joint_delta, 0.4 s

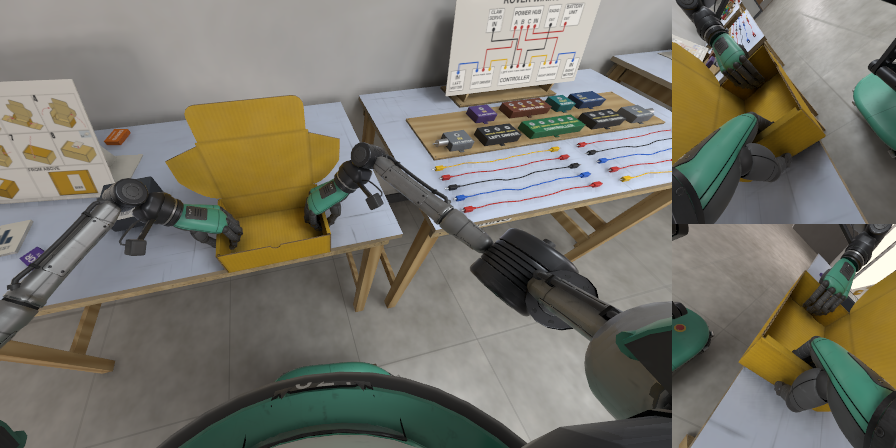R joints 46 16 -47 69 74 -76 -70, 488 -11 804, 0 1 -100, -17 99 1, 3, tips 16 40 122, 19 58 124, 5 58 124, -12 59 120, -27 58 109. L joints 22 46 -25 91 81 -74 -67, 445 242 806, 0 1 -100, -18 98 1, 4, tips 15 -47 121, 21 -65 124, 4 -67 123, -12 -67 121, -27 -70 109. Torso joints 292. Base. Head -5 50. Camera 106 -6 1338, 58 -6 -81, -9 -100 1

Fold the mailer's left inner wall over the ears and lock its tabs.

R499491495476497507490498t505534480i502478490m500489495r500497499l501499500 L503485491477495509486496t505470481i500515495m500505498r500504499l500500500 B500500500
